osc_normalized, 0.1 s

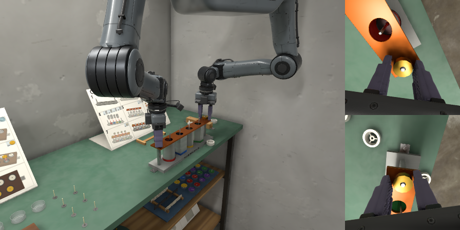R 266 -167 118, 1 -1 -100, -78 -62 0, 36. L 150 153 118, 0 0 -100, -93 36 0, 36. Base. Camera -549 508 521, 80 -48 -35, -51 -86 0

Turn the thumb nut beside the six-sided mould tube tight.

[0.001, -0.001, 0.003, 0.002, 0.001, 0.055, 0.48, 0.000, 0.000, 0.000, 0.000, 0.000, 0.034, 0.48, 0.000, 0.000, 0.000]
